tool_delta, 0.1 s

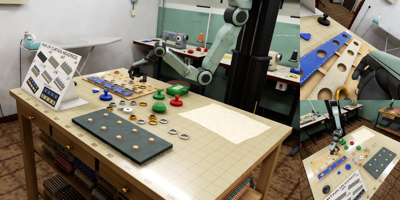R -44 541 1635, -8 99 -8, -77 -1 64, 30, tips 22 22 129, 22 90 130, 8 53 90, -14 48 79. Base. Camera 595, 3 37 93, 100 -7 0

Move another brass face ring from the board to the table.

R497499506500511500501t500501500i500500500m500500500r500500500 B500500500
